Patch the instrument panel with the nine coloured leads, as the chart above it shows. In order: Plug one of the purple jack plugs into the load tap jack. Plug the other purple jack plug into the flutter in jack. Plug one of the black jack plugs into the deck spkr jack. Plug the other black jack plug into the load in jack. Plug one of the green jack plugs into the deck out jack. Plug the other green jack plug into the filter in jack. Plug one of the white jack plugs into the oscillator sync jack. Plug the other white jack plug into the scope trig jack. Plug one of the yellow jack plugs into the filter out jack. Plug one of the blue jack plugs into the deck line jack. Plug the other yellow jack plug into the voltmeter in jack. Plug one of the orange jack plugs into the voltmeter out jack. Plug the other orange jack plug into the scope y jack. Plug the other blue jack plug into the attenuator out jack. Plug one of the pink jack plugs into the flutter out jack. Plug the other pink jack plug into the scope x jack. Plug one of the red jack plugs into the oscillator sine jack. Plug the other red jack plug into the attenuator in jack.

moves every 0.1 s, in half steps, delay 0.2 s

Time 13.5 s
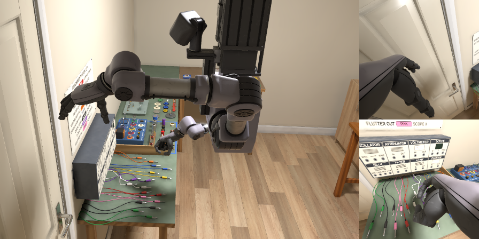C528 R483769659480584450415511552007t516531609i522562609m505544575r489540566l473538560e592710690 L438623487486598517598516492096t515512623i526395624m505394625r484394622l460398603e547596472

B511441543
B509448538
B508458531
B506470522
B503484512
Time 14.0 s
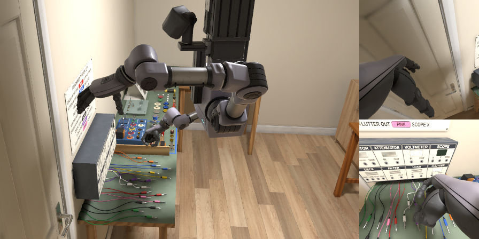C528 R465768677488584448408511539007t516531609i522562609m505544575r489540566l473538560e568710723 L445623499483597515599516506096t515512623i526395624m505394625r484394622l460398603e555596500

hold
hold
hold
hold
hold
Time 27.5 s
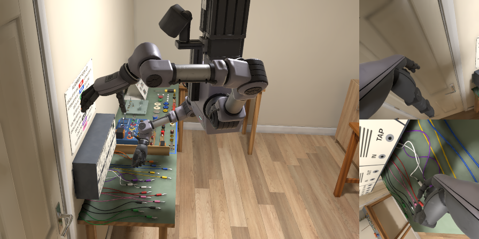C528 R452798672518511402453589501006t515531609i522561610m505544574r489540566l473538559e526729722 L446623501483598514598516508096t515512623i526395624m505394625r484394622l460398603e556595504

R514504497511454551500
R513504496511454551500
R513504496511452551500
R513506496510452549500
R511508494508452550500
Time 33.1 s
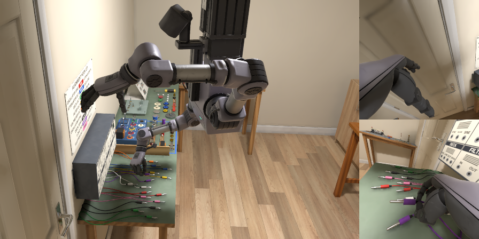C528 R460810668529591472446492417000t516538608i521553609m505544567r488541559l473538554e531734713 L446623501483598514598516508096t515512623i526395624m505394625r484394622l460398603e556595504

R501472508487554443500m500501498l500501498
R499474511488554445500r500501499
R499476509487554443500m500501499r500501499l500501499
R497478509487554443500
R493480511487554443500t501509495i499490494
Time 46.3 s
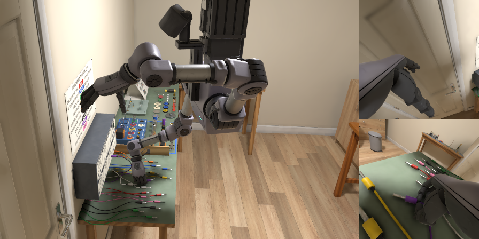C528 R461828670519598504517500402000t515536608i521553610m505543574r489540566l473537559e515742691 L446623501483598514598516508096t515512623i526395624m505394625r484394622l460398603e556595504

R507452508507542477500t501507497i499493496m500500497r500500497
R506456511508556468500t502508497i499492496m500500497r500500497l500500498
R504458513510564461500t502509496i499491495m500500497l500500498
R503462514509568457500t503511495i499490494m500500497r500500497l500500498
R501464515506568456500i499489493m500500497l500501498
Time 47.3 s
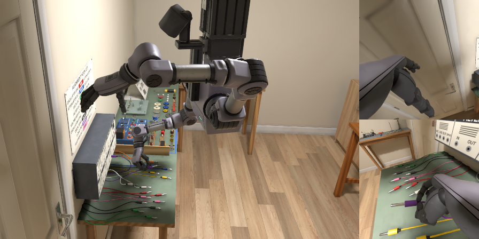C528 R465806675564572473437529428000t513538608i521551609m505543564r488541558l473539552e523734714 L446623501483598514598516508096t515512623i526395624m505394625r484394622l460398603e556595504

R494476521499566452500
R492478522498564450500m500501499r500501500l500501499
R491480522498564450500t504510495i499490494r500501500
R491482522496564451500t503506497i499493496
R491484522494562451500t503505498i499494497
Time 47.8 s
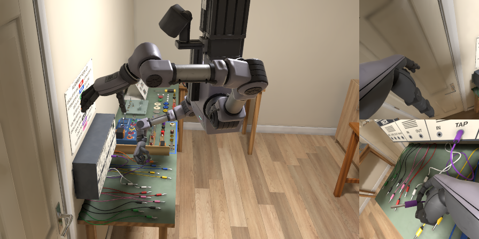C528 R463799679561543434426562472000t513538608i521551609m505545563r488543556l472540551e525726726 L446623501483598514598516508096t515512623i526395624m505394625r484394622l460398603e556595504

R487486523493562448500
R482488523491562448500
R480488522491562448500
R480490522489560447500
R477492520489558447500
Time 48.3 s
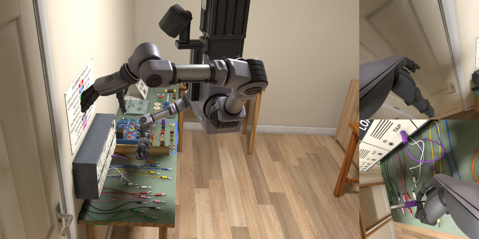C528 R458794684528516405456590502000t513538608i521552610m505545562r488543556l472540551e526718734 L446623501483598514598516508096t515512623i526395624m505394625r484394622l460398603e556595504

R477496518486558446500
R472498518486558446500t503507497
R469498515483556444500t503506497
R465500514482554445500t503507497i499493496
R460504513482552447500t503508496i499492495
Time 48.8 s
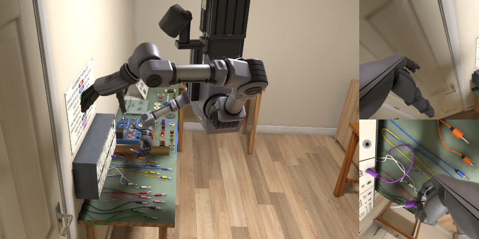C528 R450792689479503402507600502000t513538608i521552610m505545562r488543556l472540551e526715737 L446623501483598514598516508096t515512623i526395624m505394625r484394622l460398603e556595504

R454508513484546453500t503510496i499491494
R449510511487538460500t504511495i499490493
R441514507490524476500t504512494i499489492
R446516503497508491500i499488492
R466510501
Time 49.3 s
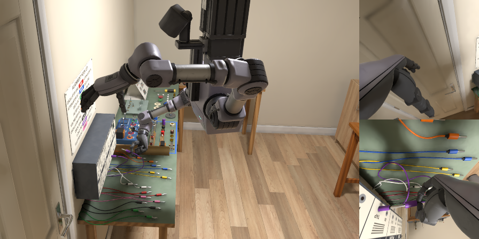C528 R436793693443507418543587477000t513538608i521551610m505545562r488543556l472540551e519720732 L446623501483598514598516508096t515512623i526395624m505394625r484394622l460398603e556595504

R488504502t504510495i499490493
R501502502500500500500t504507497i500493496
Rt503505498i499494497
hold
hold
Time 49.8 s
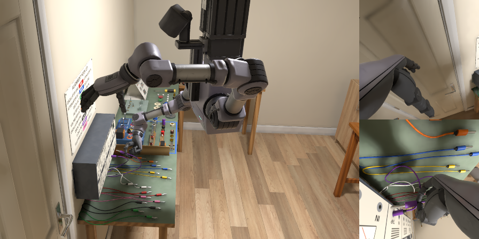C528 R430795693442507419544586476000t513538608i521551610m505545562r488543556l472540551e516722729 L446623501483598514598516508096t515512623i526395624m505394625r484394622l460398603e556595504

Rt503506497
hold
hold
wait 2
R491500497496510495500
R482500496494520494500
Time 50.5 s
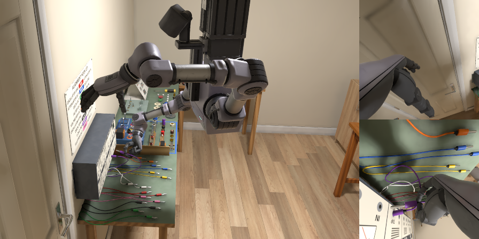C528 R430795693442507419544586476000t513538609i521551610m505545562r488543556l472540551e516722729 L446623501483598514598516508096t515512623i526395624m505394625r484394622l460398603e556595504

R479500494496516495500
R482500497
R485500501
R490500501
R492500501
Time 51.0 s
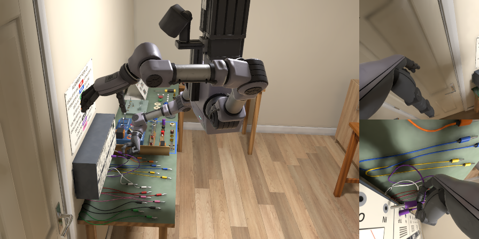C528 R426795693435507424545584469000t513538609i521551610m505545562r488543556l472540551e515724727 L446623501483598514598516508096t515512623i526395624m505394625r484394622l460398603e556595504

R491500503
R496498512500496500500
R503498522500494500500
R502496531501492502500
R496496531504492505500t503507497i499493496
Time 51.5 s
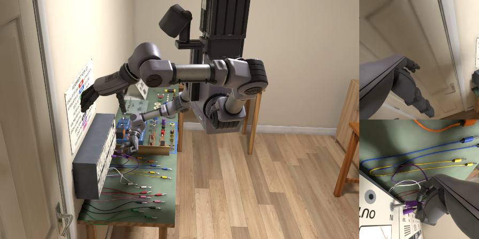C528 R424795694436507423545584470000t513538608i521551610m505545562r488543556l472540551e512723727 L446623501483598514598516508096t515512623i526395624m505394625r484394622l460398603e556595504

R491494528504492507500t504508496i500492495
R486494522504492505500t504509496i499490494
R487494513503494503500t504510495i499489493
Rt504511495i499488492
Rt504512494i499487491
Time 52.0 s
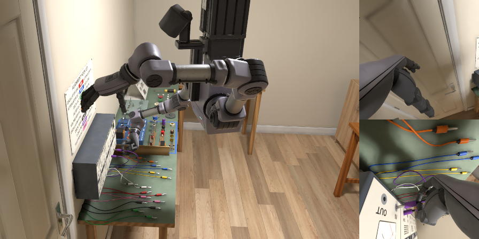C528 R424795701442507419545586475000t513538608i521552611m505545562r488543556l472540551e508722728 L446623501483598514598516508096t515512623i526395624m505394625r484394622l460398603e556595504

hold
hold
hold
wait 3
R487496500
R480494498501500502500
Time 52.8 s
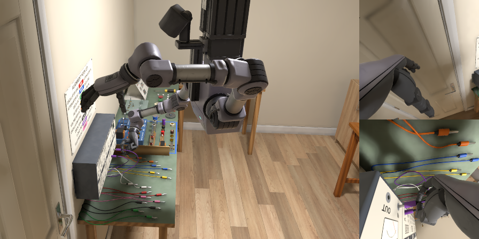C528 R424794701442507419544586476000t513539608i521552611m505545562r488543556l472540551e508722728 L446623501483598514598516508096t515512623i526395624m505394625r484394622l460398603e556595504

R472492497501500504500
R467488496
R459484497500502506500
R454482496
R458484495500500506500
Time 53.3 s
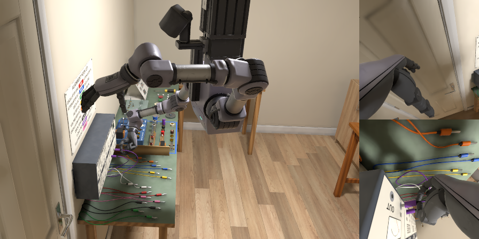C528 R421794701442508419544587477000t514540608i521554611m505545562r488543556l472540551e505722726 L446623501483598514598515508096t515512623i526395624m505394625r484394622l460398603e556595504

R460482494
R458482495
hold
R477492499
R488500502501500502500
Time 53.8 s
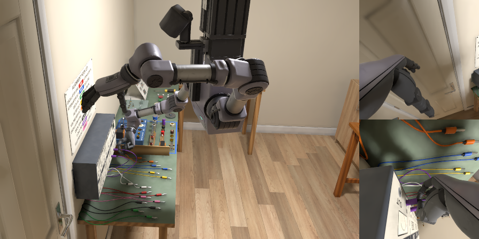C528 R418793701442507419544587476000t514543605i522556611m505545562r488543556l472540551e502723725 L446623501484598514598515508096t515512623i526395624m505394625r484394622l460398603e556595504

R499504503500500500500
R505504503500500500500
R505504503
hold
hold
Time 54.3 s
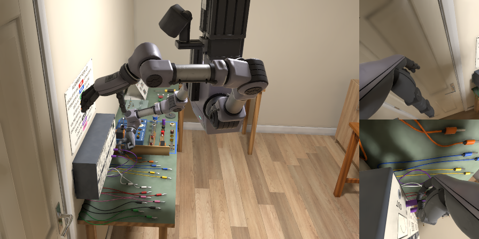C528 R419794701442507419544587476000t513541606i521554612m505545562r488543556l472540551e504723726 L446623500483598514598516508096t515512623i526395624m505394625r484394622l460398603e556595504

R503500501
hold
hold
hold
hold
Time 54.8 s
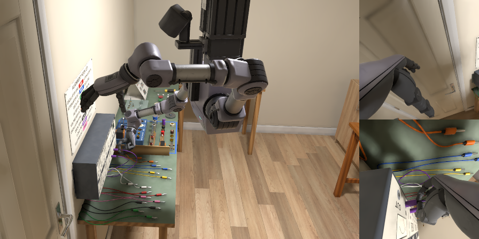C528 R419794701442507419544587476000t514540607i521553612m505545562r488543556l472540551e504723726 L446623501483598514598516508096t515512623i526395624m505394625r484394622l460398603e556595504

hold
hold
hold
hold
hold
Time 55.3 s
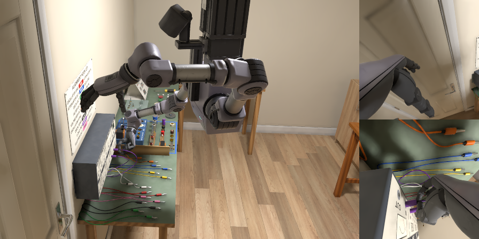C528 R419794701442507419544587476000t514540607i521553612m505545562r488543556l472540551e504723726 L446623501483598514598516508096t515512623i526395624m505394625r484394622l460398603e556595504

hold
hold
hold
hold
hold
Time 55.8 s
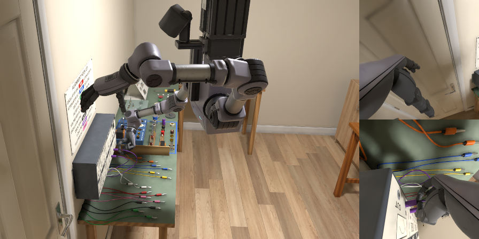C528 R419794701442507419544587476000t514540607i521553612m505545562r488543556l472540551e504723726 L446623501483598514598516508096t515512623i526395624m505394625r484394622l460398603e556595504

hold
hold
hold
hold
hold
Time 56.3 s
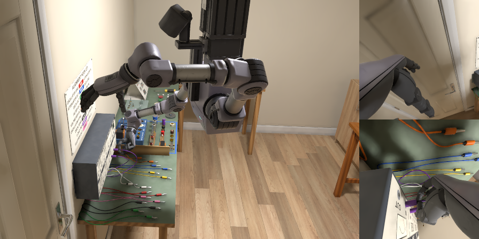C528 R419794701442507419544587476000t514540607i521553612m505545562r488543556l472540551e504723726 L446623501483598514598516508096t515512623i526395624m505394625r484394622l460398603e556595504

Rt503509496m500500501
R505500503t503504498i500493493m500499504r500499503l500499502
R508500504t502496501i500503497m500500507r500499505l500499504
R509500509t502492502i501508498m500499509r500498509l501497506
R511500521t501492501i501508499m500499508r500498507l500498507
R518496530t501493500
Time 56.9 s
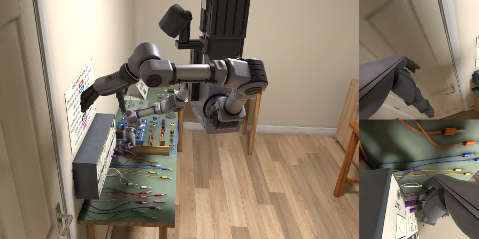C528 R420794701442507419544587476000t515537608i522555610m505545568r488542560l473539554e504722726 L446623501483598514598516508096t515512623i526395624m505394625r484394622l460398603e556595504

R542488524501498504500t500497500r500499502
R566482516504492511500r500500501
R570484506511476528500t500501500
R558486497518460547500
R547492490520450561500i500499500
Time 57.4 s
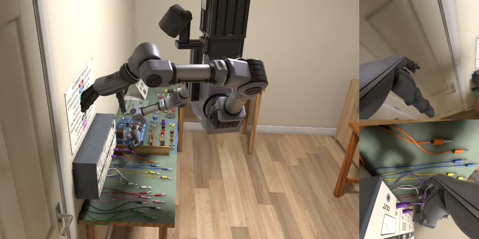C528 R431792707445506417539590480007t516530608i522562610m505543574r489540566l473537560e514715736 L446623501483598514598516508096t515512623i526395624m505394625r484394622l460398603e556595504

R542496488522446564500
R537498485524442566500
R534500482525440568500
R529504480522440566500
R526506477522438564500
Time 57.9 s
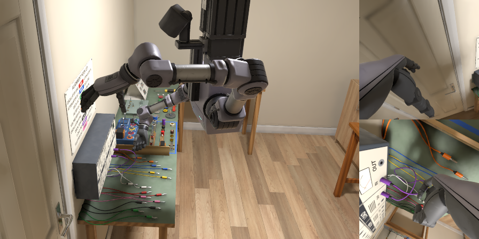C528 R444790704488505401487599507006t516531608i522561609m505543574r489540566l473537560e520712739 L446623501483598514598516508096t515512623i526395624m505394625r484394622l460398603e556595504

R523508473521438563500
R520510472521438563500
R516512473519442557500
R513512477517446551500
R508510480513458540500
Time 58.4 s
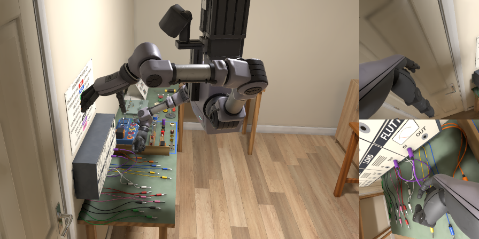C528 R452793698533530410432573500006t516531608i522561609m505543574r489540566l473537560e522714737 L446623501483598514598516508096t515512623i526395624m505394625r484394622l460398603e556595504

R504506486509472527500
R502504493505484515500
hold
hold
hold
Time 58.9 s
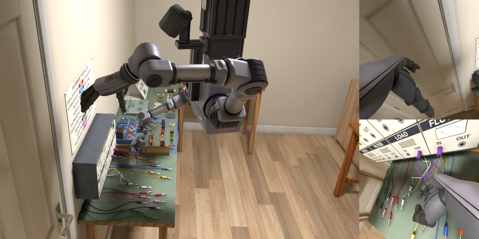C528 R455796695546549426417553484006t516531608i522561609m505543574r489540566l473537560e522716736 L446623501483598514598516508096t515512623i526395624m505394625r484394622l460398603e556595504

hold
B500501500
B502507500
B504519500
B507534500
B510547500
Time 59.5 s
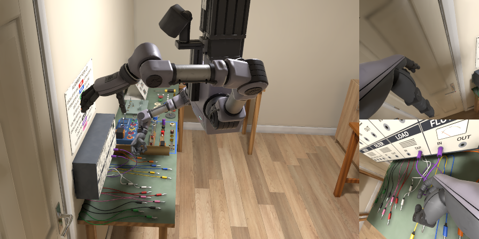C528 R455796693546549425417554484006t516531608i522561609m505543574r489540566l473537560e522716732 L446623499483598515598516508096t515512623i526395624m505394625r484394622l460398603e556595501

B512555500
B513560499
R501500497 B513561499
B512557500
B511549500
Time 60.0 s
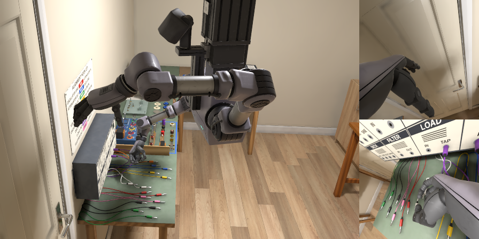C528 R455796665545548425417554484006t516531608i522561609m505543574r489540566l473537560e523716703 L446623471483598514598516508096t515512623i526395624m505394625r484394622l460398603e557595471

B509541500
B506527500
B503513500
hold
hold
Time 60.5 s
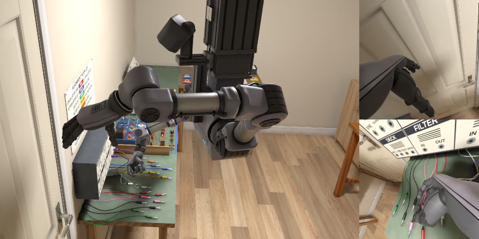C528 R456796642546548425417554484006t516531608i522561609m505543574r489540566l473537560e524716684 L447623449483598514598516508096t515512623i526395624m505394625r484394622l460398603e557595452

hold
hold
hold
hold
hold
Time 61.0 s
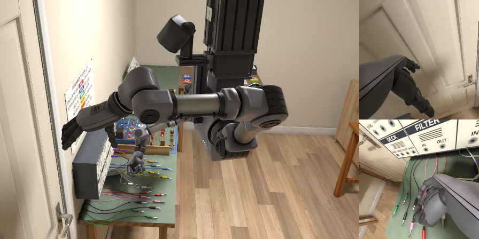C528 R456796643545548425417554484006t516531608i522561609m505543574r489540566l473537560e524716684 L447623449483598514598516508096t515512623i526395624m505394625r484394622l460398603e557595453

R501504496503488509500
R502508489507476521500
R502510482509464533500
R503514478511454540500
R502518476515446545500
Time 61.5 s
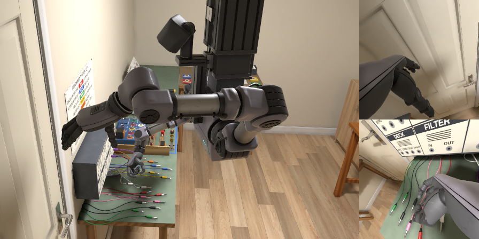C528 R456797641549558435414543473006t516531608i522561609m505543574r489540566l473537560e524718682 L447623449483598514598516508096t515512623i526395624m505394625r484394622l460398603e557595453

R501522472517442549500
R501526472515440550500
R497528473515438550500
R495530474514440548500
R494534475513440546500
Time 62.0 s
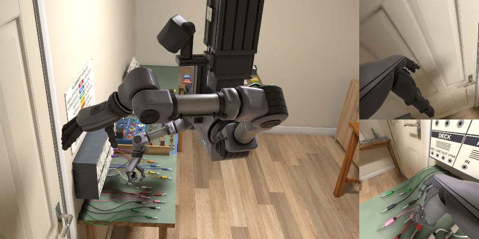C528 R456804636542585470427512433006t516531608i522561609m505543574r489540566l473537560e525726674 L447623449483598514598516508096t515512623i526395624m505394625r484394622l460398603e557595453

R492536475512446540500
R489538479511454534500
R485542480507472521500
R484544482503486509500
R488528489
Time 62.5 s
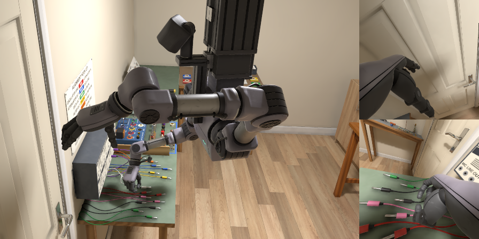C528 R453815631520598492460501408006t516531608i522561609m505543574r489540566l473537560e524735661 L447623449483598514598516508096t515512623i526395624m505394625r484394622l460398603e557595453

hold
hold
hold
hold
hold
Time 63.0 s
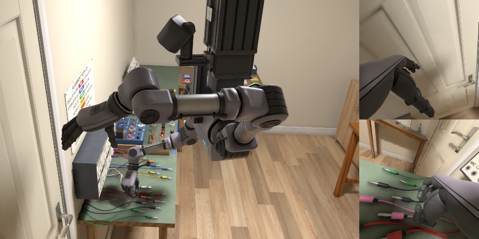C528 R451818629519598493462501407006t516531608i522561609m505543574r489540566l473537560e521737657 L447623449483598514598516508096t515512623i526395624m505394625r484394622l460398603e557595453

R499500503
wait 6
R503512491503500501500
R506526479506498500500
R508538472506498500500
R505538477506498500500
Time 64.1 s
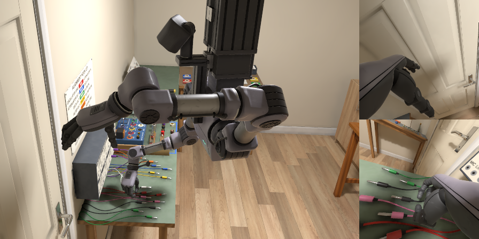C528 R452820629518598495462502407006t516531608i522561609m505543574r489540566l473537560e521738654 L447623449483598514598516508096t515512623i526395624m505394625r484394622l460398603e557595453

R504534488
R503526495502500499500
R500516500
R500506500
hold
